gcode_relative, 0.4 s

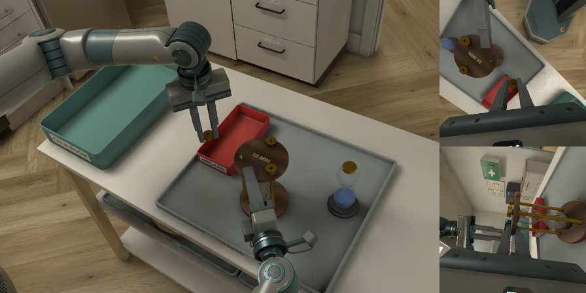R 611 167 184, 36 93 0, 0 0 -100, 10. L 584 294 230, 1 0 -100, -96 27 -1, 23. Base. Camera 309 -376 1015, 27 60 -76, 84 -52 -11

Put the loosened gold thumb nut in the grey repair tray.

T1 G91 G1 X-0.1 Y-0.4 Z0.0 A-0.2 B0.0 C0.1 S0.0
T2 G91 G1 X-11.3 Y23.6 Z-88.2 A-0.4 B0.0 C-23.0 S16.3
